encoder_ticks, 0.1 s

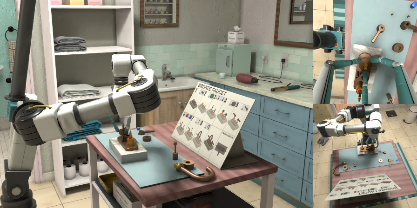R joints 120 31 -86 106 -72 98 -80, 446 -27 98, 1 0 -100, 92 -40 1, 35, tips 0 -22 198, 21 12 199, -22 13 199. Torso joints 190. Base. Camera -34 -1403 581, 41 88 -25, 91 -42 -1
3411,2400,1065,3253,1233,3165,1142,35,0,-22,198,21,12,199,-22,13,199,190,0,0,2048

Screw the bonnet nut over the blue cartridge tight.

3447,2405,1019,3253,1256,3129,1514,20,0,7,187,-21,-12,178,19,-11,179,190,0,0,2048
